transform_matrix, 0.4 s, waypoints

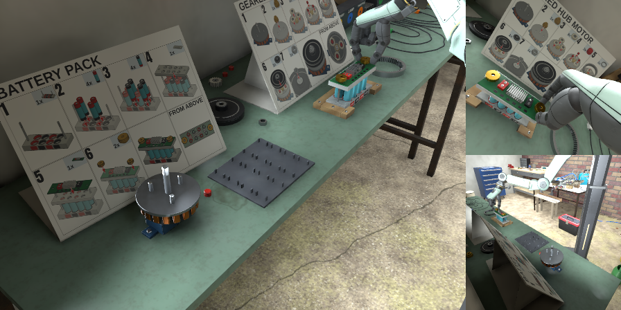R 678 206 100, 1 0 -100, 52 85 0, 10, tips 17 37 148, 21 77 150, 8 54 84, -14 50 75. Base. Camera -537 393 642, 79 12 -60, 14 -99 -1
matrix: -0.855 0.519 0.006 0.678 0.519 0.855 -0.004 0.206 -0.007 -0.001 -1.000 0.100; gripper: 0.010; thumb: 0.017 0.037 0.148; index: 0.021 0.077 0.150; middle: 0.008 0.054 0.084; ring: -0.014 0.050 0.075
base: 0.000 0.000 0.000

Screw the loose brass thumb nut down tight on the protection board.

matrix: -0.855 0.519 0.006 0.678 0.519 0.855 -0.004 0.206 -0.007 -0.001 -1.000 0.101; gripper: 0.016; thumb: 0.012 0.034 0.149; index: 0.028 0.081 0.150; middle: 0.008 0.054 0.083
